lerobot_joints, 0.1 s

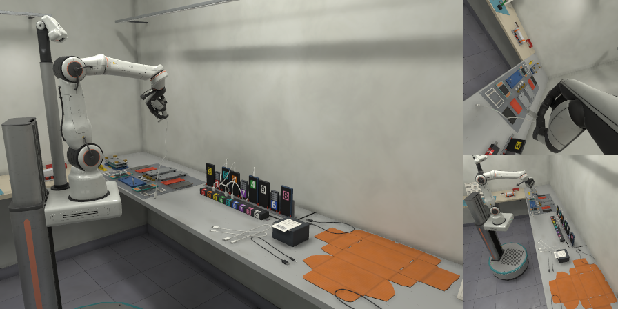R joints -25 -11 110 -117 -68 86, 454 330 1253, 44 19 -88, -37 93 2, 0, tips 25 56 155, 27 74 157, 9 64 89, -14 61 79, -31 60 72. Torso joints 577. Base. Camera 106 -1651 1538, 34 91 -24, 94 -35 -1
{"j1.pos": -25.1, "j2.pos": -10.6, "j3.pos": 110.5, "j4.pos": -117.5, "j5.pos": -68.0, "j6.pos": 86.1, "grip.pos": 0, "thumb_x.pos": 24.6, "thumb_y.pos": 56.4, "thumb_z.pos": 155.1, "index_x.pos": 27.4, "index_y.pos": 74.4, "index_z.pos": 156.9, "middle_x.pos": 9.2, "middle_y.pos": 64.2, "middle_z.pos": 89.5, "ring_x.pos": -14.1, "ring_y.pos": 61.2, "ring_z.pos": 79.3, "little_x.pos": -31.4, "little_y.pos": 59.9, "little_z.pos": 72.1, "t1.pos": 577.4, "forward.pos": 0.0, "left.pos": 0.0, "turn_left.pos": 0.0}

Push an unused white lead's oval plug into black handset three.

{"j1.pos": -24.2, "j2.pos": -11.9, "j3.pos": 109.8, "j4.pos": -118.6, "j5.pos": -68.1, "j6.pos": 87.0, "grip.pos": 0, "thumb_x.pos": 25.5, "thumb_y.pos": 64.9, "thumb_z.pos": 150.6, "index_x.pos": 28.2, "index_y.pos": 66.1, "index_z.pos": 152.3, "middle_x.pos": 9.2, "middle_y.pos": 63.4, "middle_z.pos": 90.1, "ring_x.pos": -14.2, "ring_y.pos": 61.5, "ring_z.pos": 79.1, "little_x.pos": -30.7, "little_y.pos": 59.4, "little_z.pos": 72.5, "t1.pos": 577.4, "forward.pos": 0.0, "left.pos": 0.0, "turn_left.pos": 0.0}
